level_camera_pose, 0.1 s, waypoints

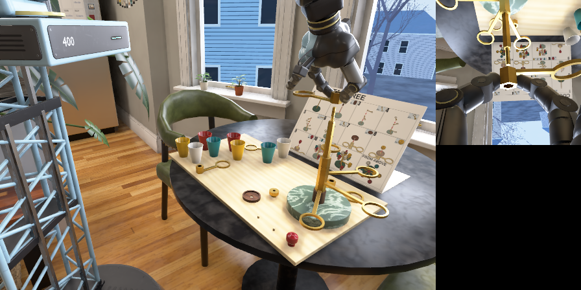R 282 160 660, 41 84 36, -56 -8 83, 17, tips 0 -22 175, 30 119 162, 0 19 177, -30 126 155. Base. Camera 513, 0 41 91, 100 1 0
R571540415541584536444492583017t500500500i500500500m500500500r500500500 B500500500

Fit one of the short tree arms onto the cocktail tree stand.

R571541415540584536443492582003t500519492i500501499m500470486r500500501
